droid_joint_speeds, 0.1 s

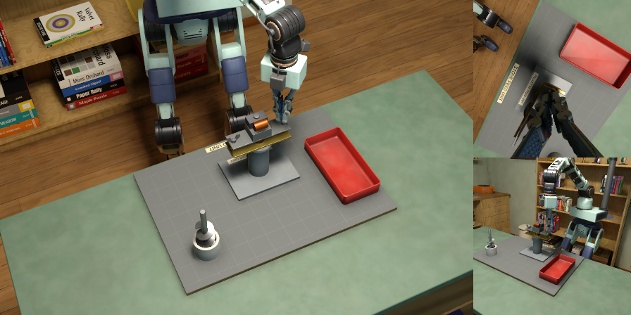R joints 4 52 36 63 -29 73 62, 640 159 203, 0 0 -100, 54 84 1, 3. Torso joints 382. Base. Camera 1741 -119 1388, -64 9 -77, 18 98 -3

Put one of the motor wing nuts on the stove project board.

[0.00, -0.02, 0.00, -0.02, 0.01, 0.04, -0.01, 1.00, 0.000, 0.000, 0.000, 0.00]
